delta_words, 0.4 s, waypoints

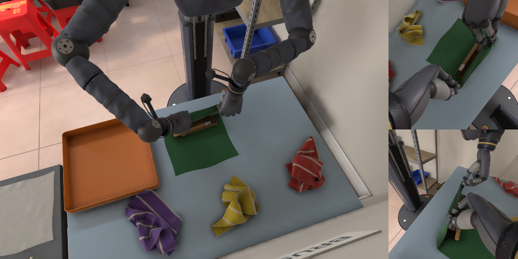R -85 765 432, -13 89 43, 94 -2 33, 0, tips 15 42 124, 24 47 125, 7 50 127, -10 43 56, -22 42 51. L 82 761 486, -15 86 49, 11 -48 87, 0, tips 14 -40 125, 24 -46 124, 7 -48 126, -10 -43 56, -22 -42 51. Base. Camera 847, -3 89 45, 100 3 0

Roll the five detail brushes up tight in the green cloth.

R right 6 down 10 near 25 tipaway 5 cw 1 tipleft 2t501511496i498496499m499492496r500500500l501499500 L right 8 down 11 near 25 tipaway 7 cw 1 tipleft 3t502487495i498504499m499507496r500500500l500500500 B500500500
